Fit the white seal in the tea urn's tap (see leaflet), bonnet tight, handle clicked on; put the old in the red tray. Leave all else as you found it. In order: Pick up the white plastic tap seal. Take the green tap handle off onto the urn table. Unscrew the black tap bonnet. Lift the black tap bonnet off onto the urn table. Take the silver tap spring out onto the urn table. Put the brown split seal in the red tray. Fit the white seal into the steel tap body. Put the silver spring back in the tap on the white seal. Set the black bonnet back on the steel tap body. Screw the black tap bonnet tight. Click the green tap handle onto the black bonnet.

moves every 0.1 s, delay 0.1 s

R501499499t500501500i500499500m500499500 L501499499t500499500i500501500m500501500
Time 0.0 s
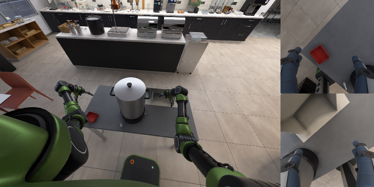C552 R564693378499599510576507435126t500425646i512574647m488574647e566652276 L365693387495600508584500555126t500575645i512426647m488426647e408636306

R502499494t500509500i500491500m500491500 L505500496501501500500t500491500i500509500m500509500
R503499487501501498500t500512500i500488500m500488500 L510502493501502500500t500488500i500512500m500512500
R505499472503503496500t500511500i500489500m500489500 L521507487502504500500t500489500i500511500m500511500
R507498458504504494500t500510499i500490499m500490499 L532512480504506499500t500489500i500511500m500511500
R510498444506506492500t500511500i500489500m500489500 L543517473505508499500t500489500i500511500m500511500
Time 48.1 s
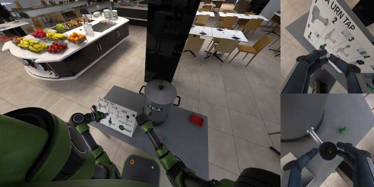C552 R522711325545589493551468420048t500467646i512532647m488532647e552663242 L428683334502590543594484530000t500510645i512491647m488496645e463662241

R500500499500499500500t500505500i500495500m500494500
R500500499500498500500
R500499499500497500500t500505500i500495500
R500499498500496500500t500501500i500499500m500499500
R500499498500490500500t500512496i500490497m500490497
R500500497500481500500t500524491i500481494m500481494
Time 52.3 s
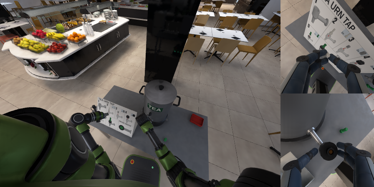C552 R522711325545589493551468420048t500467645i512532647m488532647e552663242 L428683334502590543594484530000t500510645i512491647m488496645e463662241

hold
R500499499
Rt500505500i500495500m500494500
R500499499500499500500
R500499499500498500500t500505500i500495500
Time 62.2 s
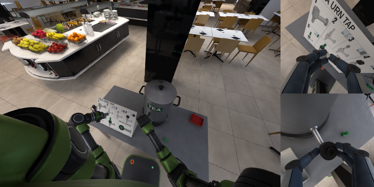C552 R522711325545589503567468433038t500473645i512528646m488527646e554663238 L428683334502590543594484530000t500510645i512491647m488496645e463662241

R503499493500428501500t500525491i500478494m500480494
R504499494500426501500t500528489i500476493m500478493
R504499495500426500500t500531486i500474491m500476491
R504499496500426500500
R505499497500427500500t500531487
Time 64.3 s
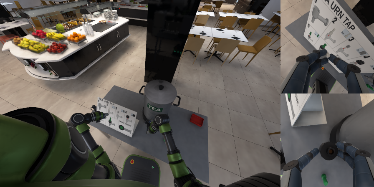C552 R522710324488589543552469579045t500469644i512532647m488531647e559664230 L428683334502590543594484530000t500510645i512491647m488496645e462662241

R496499500500565500500m500502500
R496499501501567500500t500499501
R496499501501568501500t500499501m500501500
R496499502501568501500
R497499503501568501500t500499500
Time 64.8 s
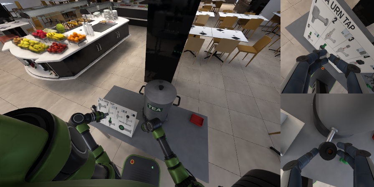C552 R522710325528589536594467508048t500468645i512533647m488532647e560664228 L428683334502590543594484530000t500510645i512491647m488496645e462662242

R498499503501567501500
R499499503501561500500
R499499502501552500500
R499499501501535500500
hold
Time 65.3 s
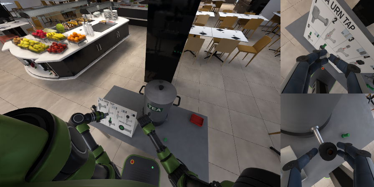C552 R522710325546589500563468429049t500467645i512533647m488532647e553663240 L428683334502590543594484530000t500510645i512491647m488496645e463662241

hold
hold
hold
R501500499
hold
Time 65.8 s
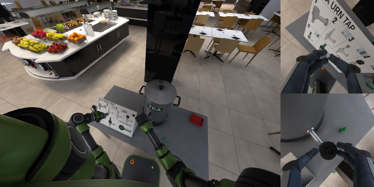C552 R522710325545589493551468420049t500467645i512533647m488532647e552663242 L428683334502590543594484530000t500510645i512491647m488496645e463662241

hold
R501500499
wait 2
R501500499500499500500t500505500i500495500m500495500
R501500499500498500500
R501500499500497500500i500495500m500495500
R500499498500496500500t500499500i500499500m500494500
R500499498500490500500t500506499i500495499m500495499
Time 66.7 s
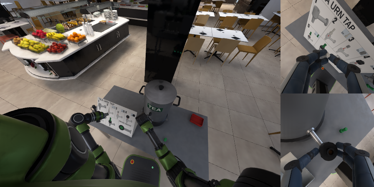C552 R522711325545589494552468421043t500470645i512530647m488529647e552663242 L428683334502590543594484530000t500510645i512491647m488496645e463662241

R500500497500481500500t500518495i500485496m500487496
R500500496500463501500t500530489i500476493m500479493
R501500494500445501500t500531486i500474491m500476491
R502499493500433500500t500527490i500477493m500479493
R503499493500428500500t500529489i500475492m500476492
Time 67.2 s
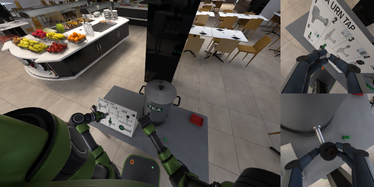C552 R522711325544589511578468446038t500473644i512528647m488526646e556664236 L428683334502590543594484530000t500510645i512491647m488496645e463662241

R504499494500427500500t500530487i500474491m500476491
R505499495500426500500
R505499495500426500500
R505499496500427500500
R505499497499433500500
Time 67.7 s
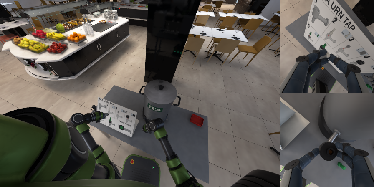C552 R522711324512589544585468542037t500472644i512528646m488526646e561664226 L428683334502590543594484530000t500510645i512491647m488496645e463662241

R505499498499443500500
R503499498499463500500
R502499498499481500500
hold
hold
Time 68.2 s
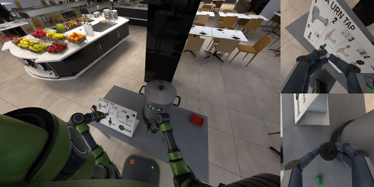C552 R523711324478589540535469588037t500473644i512528646m488526646e558664232 L428683334502590543594484530000t500510645i512491647m488496645e463662241

hold
hold
R501499497500502499500t500516496i500486497m500487497
R501499497501503499500t500499500i500499500m500499500
R500499497501506499500t500498500i500501500m500501500
R500499498500511500500t500497500i500502500m500502500
